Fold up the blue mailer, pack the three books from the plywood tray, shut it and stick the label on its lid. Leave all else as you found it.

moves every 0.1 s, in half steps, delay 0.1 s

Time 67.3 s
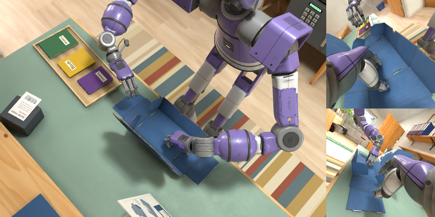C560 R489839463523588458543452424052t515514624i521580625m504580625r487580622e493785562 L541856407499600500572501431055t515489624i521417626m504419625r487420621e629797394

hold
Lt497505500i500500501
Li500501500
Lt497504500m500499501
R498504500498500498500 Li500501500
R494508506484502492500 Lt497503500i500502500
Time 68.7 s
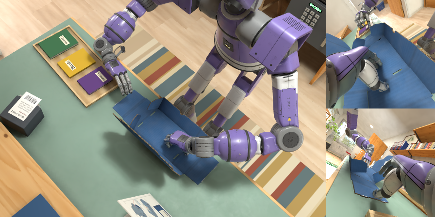C560 R485848467534565432529424442052t515514624i521580625m504580625r487580622e505802556 L541856407499600500572501431055t515489624i521418626m504419625r487420621e629798394

R512510486
R510502490 Lt497499500i500505499
R508500492t501497500
R508498490502500500500 Lt497498500i500505499
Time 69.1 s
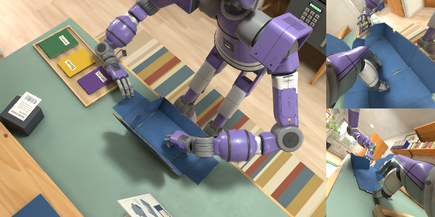C560 R487851466533566433530425441051t514515624i521580625m504580625r487580622e506804554 L541856407499600500572501431054t515489624i521419625m504419625r487420621e629798394

R510494488504498500500 Lt497498500i500500501m499500501
R508492490504498502500 Li500497501
R506488492504498502500t504503501 Lt497497500
R506478492504496502500t505505501 Li500496500m500501501
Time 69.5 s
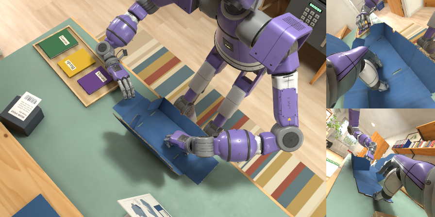C560 R488850465533568435531427440057t512508624i521580625m504580625r487580622e506803555 L541856407499600500572500431052t515488624i521423625m504419625r487420621e629797394

R508472490506494502500t506507501 Li500495500
R512468486508494502500t506509500
R518468482510494502500t507510500 Lt497497500i500495500
R522470478508494502500t507512500 Lm500502501
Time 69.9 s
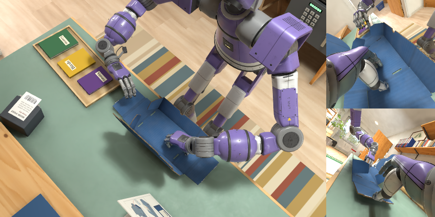C560 R489844463533572439535431437059t512507624i521580625m504580625r487580622e504799558 L541856407499600500572500431053t515488624i521421625m504418625r487420621e629797394

R524474476508494504500t508514500 Li500496501
R528478474508494502500t508515499e482484502
R532482472508494502500t507516499e482488496 Lt497496501m500503502
R536490468506494502500t507514499e486496490 Lt497496500
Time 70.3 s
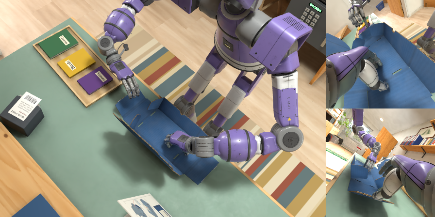C560 R492838460532578446541437434056t514509624i521580625m504580625r487580622e499794560 L541856407499600500572501431054t515488624i521419625m504419625r487420621e629797394

R528492474508496502500 Lt497495500i500498500
R500490496512504506500 Lm500503501
R470492520514512508500t499495501 Li501500500
R454512534516512508500t496491501 Li500501500
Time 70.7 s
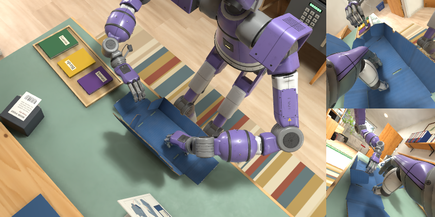C560 R497836457530583452544444430042t520523623i521580625m504580625r487580622e496791559 L541856407499600500572501431054t515487625i521417626m504418626r487420621e629798394

R456528536514508508500t495491501 Lt498495500i500502500m500504501
R474520520508504506500 Li500503500
hold
R498502498
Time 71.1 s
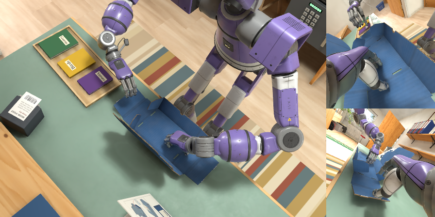C560 R488839464522588458542453423051t516514625i521580625m504580625r487580622e495786563 L541856407499600500572501431054t515488625i521418626m504419626r487420621e629798394

Lt498494499i500503499m500504500
R498510498
R494534504502500500500 Lt498493499
R492556506 Lt498493500
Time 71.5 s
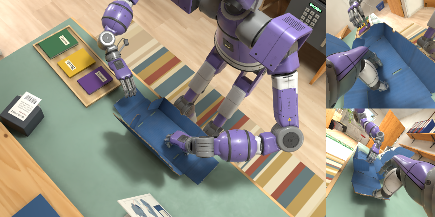C560 R488841464522588459542453422052t515514625i521580625m504580625r487580622e495786563 L541856407499600500572501431053t515488624i521421625m504419625r487420621e629798394

R496560502 Lm500505501
R506548494498500498500 Li500500501
R516524484496498498500e508520484
R524508476492496496500e506516486 Lt498492500i500499501m500506501
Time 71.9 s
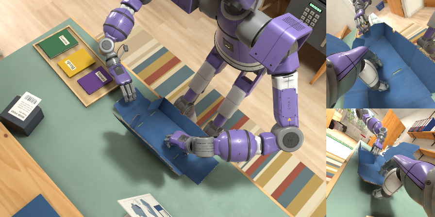C560 R489852464523588458542452423052t515514625i521580625m504580625r487580622e498793560 L541856407499600500572500431053t515488624i521421625m504419625r487420621e629798394

R526500472490494494500
R530500474490494494500
R528500474490494494500 Li500498500
R526498476490494492500
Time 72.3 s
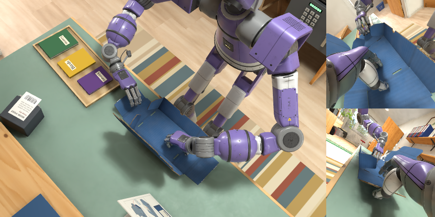C560 R495851459528584453543445428052t515513625i521580625m504580625r487580622e500797556 L541856407499600500572501431052t515488624i521421626m504419626r487420621e629797394

R520488480 Lt498492500
R512474484498498498500 Li500497500m500507500
R512464486 Lt498491500
R516456482498500500500 Lt498491499
